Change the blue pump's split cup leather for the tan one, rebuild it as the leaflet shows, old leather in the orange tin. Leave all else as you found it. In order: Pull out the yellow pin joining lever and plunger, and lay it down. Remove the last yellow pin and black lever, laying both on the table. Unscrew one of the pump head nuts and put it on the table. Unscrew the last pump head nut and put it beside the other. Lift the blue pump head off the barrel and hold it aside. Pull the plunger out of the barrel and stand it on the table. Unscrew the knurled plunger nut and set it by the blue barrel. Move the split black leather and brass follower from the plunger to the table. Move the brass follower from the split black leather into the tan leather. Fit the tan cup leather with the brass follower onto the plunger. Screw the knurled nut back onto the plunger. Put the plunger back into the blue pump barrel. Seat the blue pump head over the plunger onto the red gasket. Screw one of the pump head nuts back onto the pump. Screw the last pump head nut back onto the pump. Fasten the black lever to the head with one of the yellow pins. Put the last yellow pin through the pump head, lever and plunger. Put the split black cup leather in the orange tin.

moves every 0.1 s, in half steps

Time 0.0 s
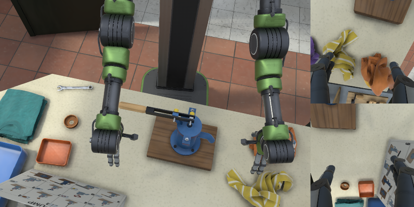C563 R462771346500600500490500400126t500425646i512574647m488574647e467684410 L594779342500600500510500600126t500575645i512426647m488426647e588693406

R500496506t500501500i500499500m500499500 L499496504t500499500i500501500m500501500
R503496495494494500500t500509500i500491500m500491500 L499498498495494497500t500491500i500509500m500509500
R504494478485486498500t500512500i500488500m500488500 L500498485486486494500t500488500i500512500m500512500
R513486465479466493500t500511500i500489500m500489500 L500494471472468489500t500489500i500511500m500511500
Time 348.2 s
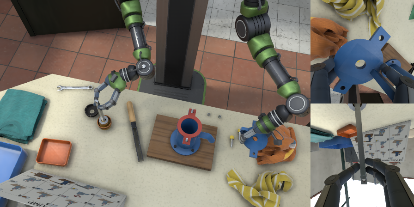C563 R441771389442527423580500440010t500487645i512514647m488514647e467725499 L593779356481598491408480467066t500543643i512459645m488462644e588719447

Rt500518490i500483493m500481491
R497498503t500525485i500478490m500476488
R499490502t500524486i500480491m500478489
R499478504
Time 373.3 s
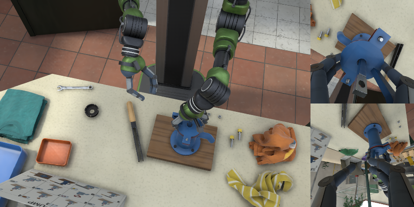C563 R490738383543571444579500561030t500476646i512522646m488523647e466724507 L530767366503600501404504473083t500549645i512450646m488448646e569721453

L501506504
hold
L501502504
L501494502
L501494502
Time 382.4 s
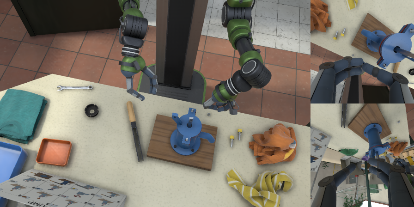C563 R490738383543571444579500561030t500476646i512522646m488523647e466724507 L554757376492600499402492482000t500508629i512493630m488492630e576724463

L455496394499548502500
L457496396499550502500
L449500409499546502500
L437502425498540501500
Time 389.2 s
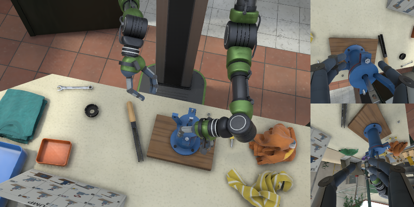C563 R490738383543571444579500561030t500476646i512522646m488523647e466724507 L532763349471595508408470525075t500546646i512454646m488455646e572709426

L509510502
L506516500
L504520501
L504522501
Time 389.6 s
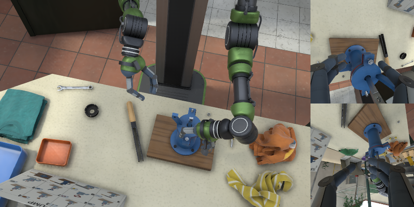C563 R490738383543571444579500561030t500476646i512522646m488523647e466724507 L533765349471595508408469526075t500546646i512454646m488455646e572708425

L504522501
L502516501
hold
hold
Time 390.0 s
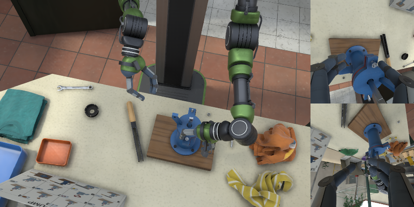C563 R490738383543571444579500561030t500476646i512522646m488523647e466724507 L533768348471595509408469526075t500546646i512454646m488455646e573708425

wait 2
L503500503
L507500504
L512500505
L514498506
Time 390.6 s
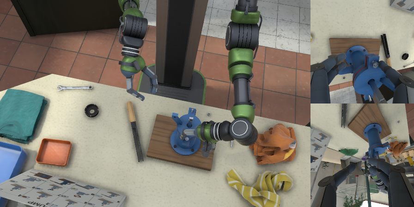C563 R490738383543571444579500561030t500476646i512522646m488523647e466724507 L534768349471595509408469526075t500547646i512454646m488455646e573708425

L514498506
L517498508
L517498508
L517498508
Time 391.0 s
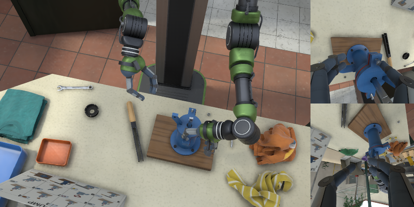C563 R489738383543571444579500561030t500476646i512522646m488523647e466724507 L536768349471595509408469526078t500549645i512454646m488455646e574709426

L518498505t500496500
L517498501
L518498499t500495500
L515498494
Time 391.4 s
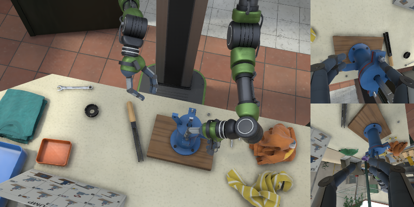C563 R490738383543571444579500561030t500476646i512522646m488523647e466724507 L539768350471595509409469526078t500549645i512454646m488455646e575709426

L514498490t500495500
L513498486t500495500
L508498483
L505498482
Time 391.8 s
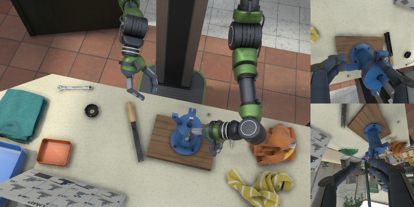C563 R490738384543571444579500561030t500476646i512522646m488523647e466724507 L541768349470595509409469527075t500546645i512454646m488455646e575708425

L500498479
L497498476498496501500
L493498475
L488500481
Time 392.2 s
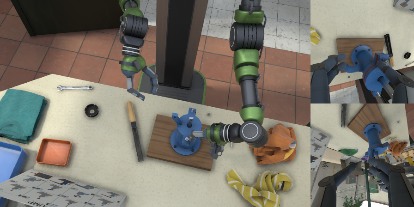C563 R490738383543571444579500561030t500476646i512522646m488523647e466724507 L541768346470595509409469527071t500543645i512454646m488455646e575706422

L486500489t500502500
L484500494
L481500499t500504500
L480500502t500506500
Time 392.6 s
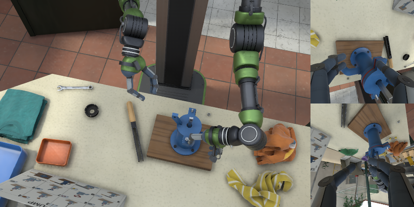C563 R490738383543571444579500561030t500476646i512522646m488523647e466724507 L540768344470595508409468526069t500541645i512454646m488455646e575705420

L479500506t500508501
L480502510t500509501
L482502516t500510501
L485500521t500509500
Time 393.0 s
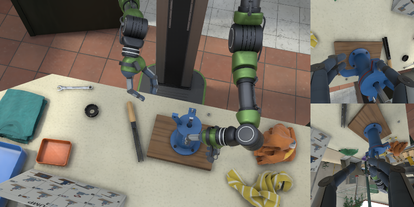C563 R490738383543571444579500561030t500476646i512522646m488523647e466724507 L537768344470595508408469525073t500544646i512454646m488455646e574705421

L488500524
L493498527
L500498523
L503498518t500499500
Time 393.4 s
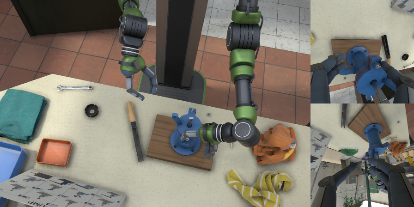C563 R489738384543571444579500561030t500476646i512522646m488523647e466724507 L536768347470595508408469526081t500552646i512454646m488455646e573707424

L506498515t500496500
L508500512t500495500
L512500511t500495500
L514498511t500494500
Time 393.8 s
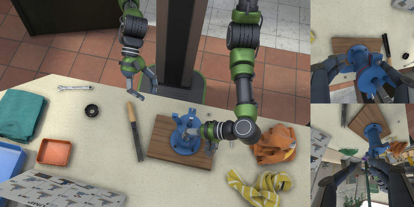C563 R490738383543571444579500561030t500476646i512522646m488523647e466724507 L537768349470595508409469526080t500551646i512454646m488455646e574709426

L517498508t500493500
L518498503t500493500
L518498499t500493500
L517498493
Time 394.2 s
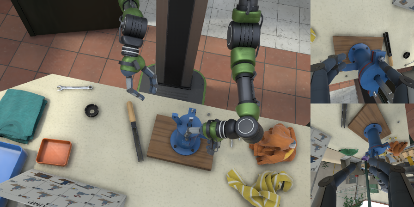C563 R490738384543571444579500561030t500476646i512522646m488523647e466724507 L539768350470595508409469526076t500548645i512454646m488455646e575709427

L515498487t500494500
L510498485
L506498484
L501498483t500498500
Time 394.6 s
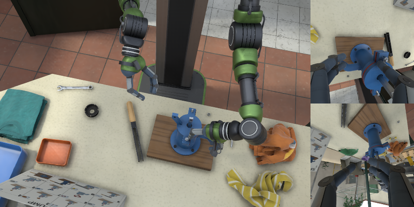C563 R490738383543571444579500561030t500476646i512522646m488523647e466724507 L541768349470595509409469527072t500543645i512454646m488455646e576708425

L499500482
L495500483t500502500
L491500484
L488500489t500503500
